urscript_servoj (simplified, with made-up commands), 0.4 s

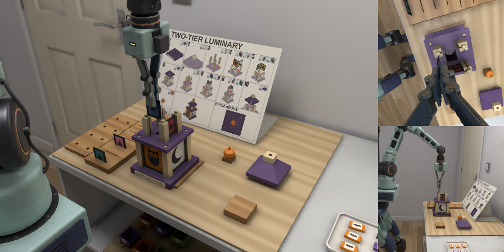R joints -50 17 -54 116 17 55 77, 432 24 1045, 0 0 -100, 100 0 0, 1. Torso joints 388. Base. Camera -156 -507 1447, 69 50 -53, 57 -82 -3
servoj([-0.8732, 0.3046, -0.9382, 2.0259, 0.3044, 0.9544, 1.3465])
rq_move(253)
set_torso([0.388])
set_base([0.000, 0.000, 0.0000])

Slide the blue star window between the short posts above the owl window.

servoj([-0.8552, 0.3278, -0.9195, 2.0436, 0.3311, 0.9201, 1.3256])
rq_move(255)
set_base([0.000, 0.000, -0.0001])
